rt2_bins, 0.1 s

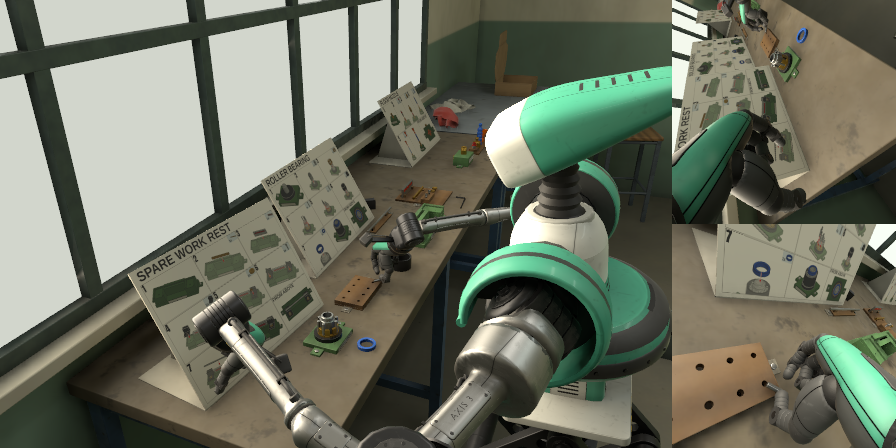R 461 -310 22, 9 1 -100, 68 -73 6, 6, tips 18 32 107, 18 62 108, 6 44 74, -10 40 66, -22 39 59. L 496 283 147, 42 7 -91, -2 100 6, 39, tips 15 -10 125, 15 -83 126, 6 -44 74, -10 -40 66, -22 -39 59. Base. Camera -14 896 782, 40 -81 -42, -90 -43 -3

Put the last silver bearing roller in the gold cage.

0 128 128 133 128 128 128 238 128 128 128 128 128 128 128 128 128 128 128 128 128 128 128 128 128 128 128 128 128 152 128 128 128 128 128 128 128 128 128 128 128 128 128 128 128 128 128 128
